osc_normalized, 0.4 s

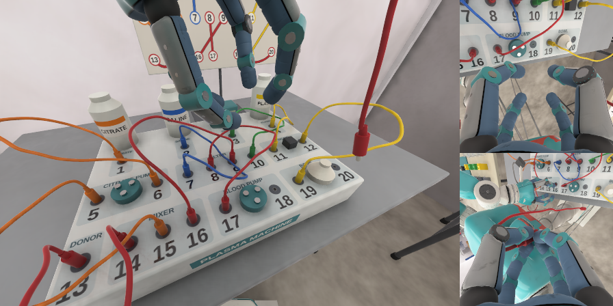R 359 -151 1297, -22 57 -79, -45 -78 -44, 6, tips 0 -14 122, 4 0 122, 0 6 122, -15 0 121. L 304 -9 1024, 16 -41 -90, 90 -32 30, 42, tips 0 28 123, 27 0 123, 0 -28 123, -28 0 123. Base. Head 0 41. Camera 161 0 1077, 75 0 -66, 0 -100 0

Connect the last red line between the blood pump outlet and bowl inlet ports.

[0.003, 0.001, -0.101, 0.000, 0.000, 0.000, 1.00, 0.000, 0.000, 0.000, 0.000, 0.000, 0.000, 0.000, 0.000, 0.000, 0.000, 0.000, 0.000, 0.000, 0.000, 0.000, 0.000, 0.000, 0.000, 0.33, 0.000, 0.000, 0.000, 0.000, 0.000, 0.000, 0.000, 0.000, 0.000, 0.000, 0.000, 0.000, 0.000, 0.000, 0.000, 0.000, 0.000]
